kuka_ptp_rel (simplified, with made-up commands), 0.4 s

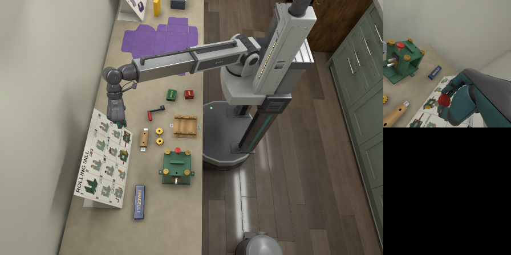R joints -27 103 258 34 -87 -63, 670 435 288, -1 0 -100, -5 100 0, 23, tips 15 25 122, 24 62 123, 6 64 123, -8 29 64, -17 31 56. Torso joints 704. Base. Camera 438 1033 1370, -7 -47 -88, -100 3 6

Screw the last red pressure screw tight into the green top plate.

GRIP(8.2)
SET_base({forward -47.1, left 39.2, turn_left 0.06})
